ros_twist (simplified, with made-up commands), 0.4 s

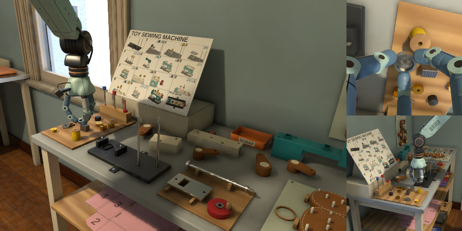R 488 216 79, -1 0 -100, 33 94 0, 25, tips 0 -19 146, 18 10 146, -18 10 146. Base. Camera -25 -501 435, 77 52 -37, 58 -82 5

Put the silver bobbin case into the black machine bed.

twist: {linear: {x: 0.007, y: -0.238, z: -0.002}, angular: {x: -0.01, y: -0.01, z: -0.98}}
gripper: {position: 0.010}
thumb: {thumb_x: 0.000, thumb_y: 0.000, thumb_z: 0.000}
index: {index_x: 0.000, index_y: 0.000, index_z: 0.000}
middle: {middle_x: 0.000, middle_y: 0.000, middle_z: 0.000}
cmd_vel: {linear: {x: 0.000, y: 0.000}, angular: {z: 0.000}}
